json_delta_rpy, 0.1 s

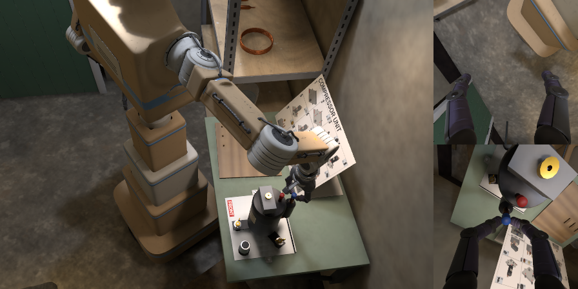R 190 -593 1047, 0 0 -100, -2 100 0, 11, tips 0 -14 146, 0 14 146. L 39 356 727, 7 6 -100, -69 -72 -9, 126, tips 0 74 146, 0 -73 147. Base. Camera -378 -858 2181, 35 42 -84, 81 -59 4

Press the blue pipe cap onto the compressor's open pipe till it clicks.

{"right": {"position": {"x": 0.0, "y": -0.1, "z": -0.6}, "grip": 0.00}}
